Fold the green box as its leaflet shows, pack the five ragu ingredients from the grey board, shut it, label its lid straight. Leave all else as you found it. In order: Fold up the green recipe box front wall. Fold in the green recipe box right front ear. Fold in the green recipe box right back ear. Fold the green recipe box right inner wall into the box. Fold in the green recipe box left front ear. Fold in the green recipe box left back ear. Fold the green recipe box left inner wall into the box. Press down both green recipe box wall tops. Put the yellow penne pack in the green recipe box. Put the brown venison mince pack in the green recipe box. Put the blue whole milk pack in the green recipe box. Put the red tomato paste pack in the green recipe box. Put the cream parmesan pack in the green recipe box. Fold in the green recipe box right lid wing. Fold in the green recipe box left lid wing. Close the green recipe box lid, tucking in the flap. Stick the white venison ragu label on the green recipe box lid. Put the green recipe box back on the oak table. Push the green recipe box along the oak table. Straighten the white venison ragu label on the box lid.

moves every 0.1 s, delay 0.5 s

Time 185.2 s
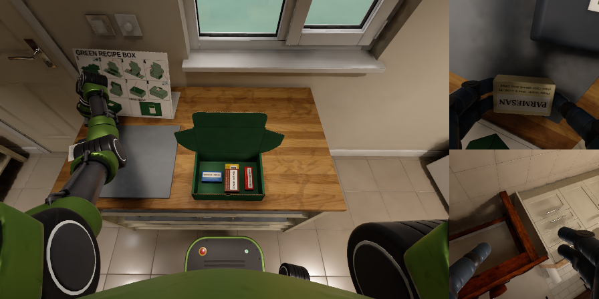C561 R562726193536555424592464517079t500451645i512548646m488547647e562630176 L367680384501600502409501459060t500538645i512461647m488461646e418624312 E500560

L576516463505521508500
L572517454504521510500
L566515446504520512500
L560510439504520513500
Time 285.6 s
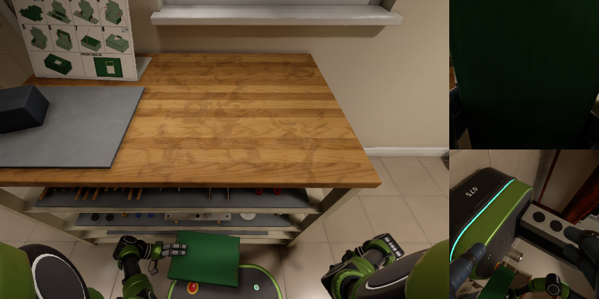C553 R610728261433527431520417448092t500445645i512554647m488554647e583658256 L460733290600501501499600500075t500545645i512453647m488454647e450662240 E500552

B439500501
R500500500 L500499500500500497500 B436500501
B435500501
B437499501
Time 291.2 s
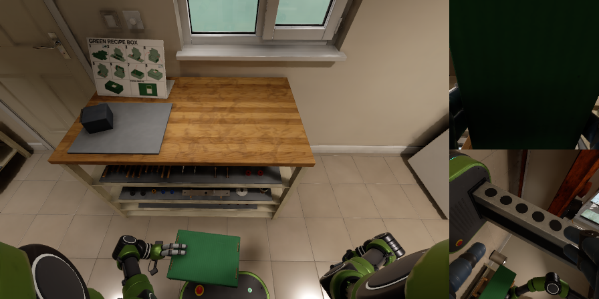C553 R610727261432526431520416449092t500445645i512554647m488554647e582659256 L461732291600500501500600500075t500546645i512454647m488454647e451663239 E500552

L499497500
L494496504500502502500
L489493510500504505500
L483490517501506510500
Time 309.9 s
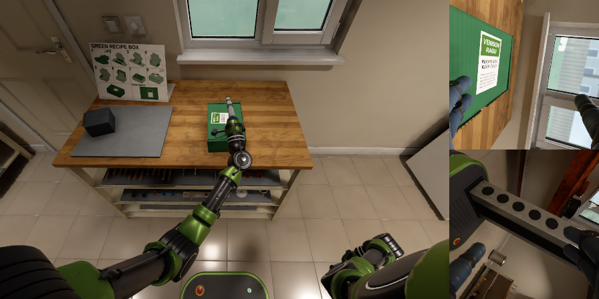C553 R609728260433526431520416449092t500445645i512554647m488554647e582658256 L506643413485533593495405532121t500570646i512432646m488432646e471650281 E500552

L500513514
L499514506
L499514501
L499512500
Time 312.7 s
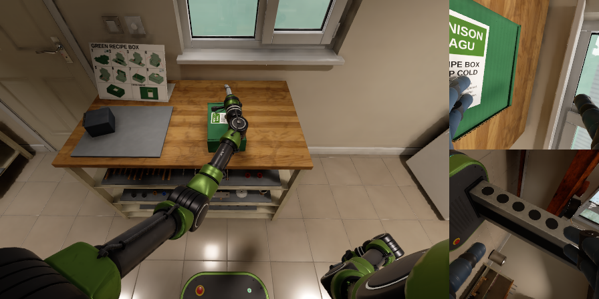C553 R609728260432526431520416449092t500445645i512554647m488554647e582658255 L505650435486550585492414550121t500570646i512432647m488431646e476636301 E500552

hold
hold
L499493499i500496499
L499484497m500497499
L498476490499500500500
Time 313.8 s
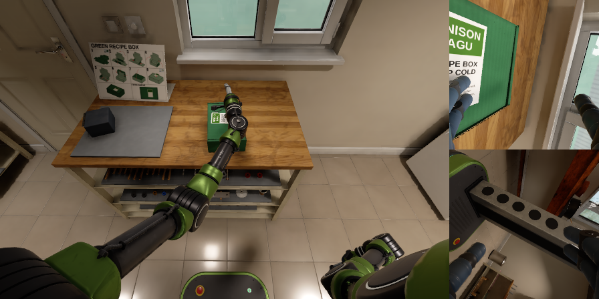C553 R609728260433526431520416449092t500445645i512554647m488554647e582658255 L504646433486551585492414550123t500570646i512430646m488430646e475638299 E500552

L492468436485499498500
L491468436485499498500
L491469439486499498500
L493478455490500498500
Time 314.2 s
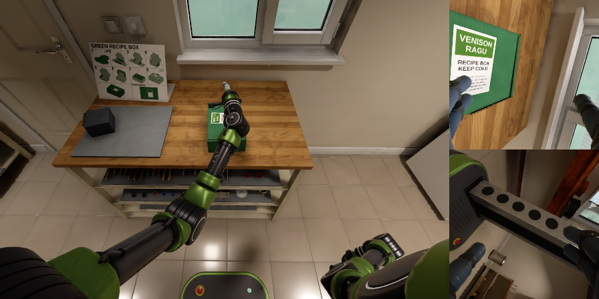C553 R609728260432526431520416449092t500445645i512554647m488554647e582658255 L503636419487560579490420559121t500570646i512431646m488431646e473644290 E500552

L495487474494500499500
hold
L499498497
L499499499499499500500
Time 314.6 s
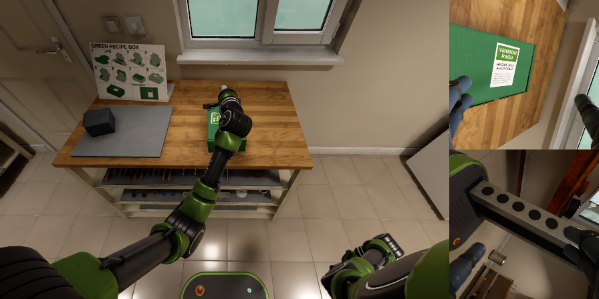C553 R609728260432526431520416449092t500445645i512554647m488554647e582658256 L500626398488572569488430571121t500570646i512431646m488431646e473647286 E500552

hold
hold
hold
hold
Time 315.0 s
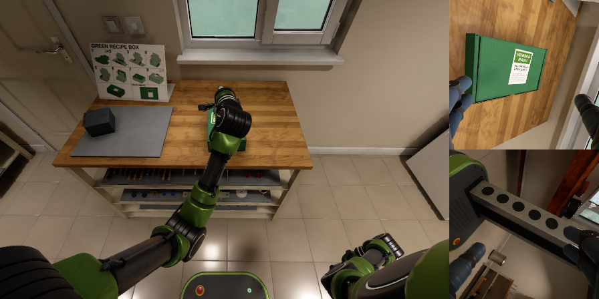C553 R609728260432526431520416449092t500445645i512554647m488554647e582658256 L499622390489576564488435575121t500570646i512431646m488431646e473647285 E500552

hold
hold
hold
hold
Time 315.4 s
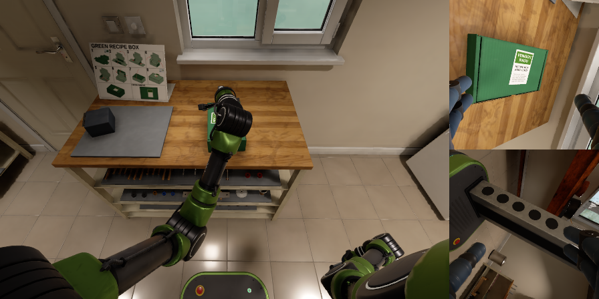C553 R609728260433526431520416449092t500445645i512554647m488554647e582658256 L499622390489577563487436576121t500570646i512431646m488431646e474647286 E500552

hold
hold
hold
hold
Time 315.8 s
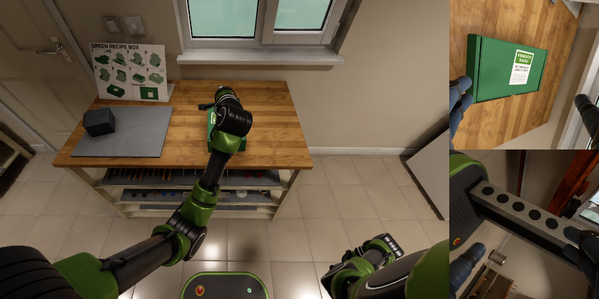C553 R609728260433526431520416449092t500445645i512554647m488554647e582658256 L499622390489577563487436576121t500570646i512431646m488431646e474647286 E500552

hold
hold
hold
hold
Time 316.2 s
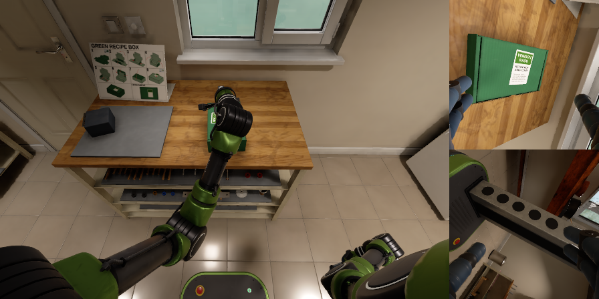C553 R609728260433526431520416449092t500445645i512554647m488554647e582658256 L499622390489577563487436576121t500570646i512431646m488431646e474647286 E500552

done
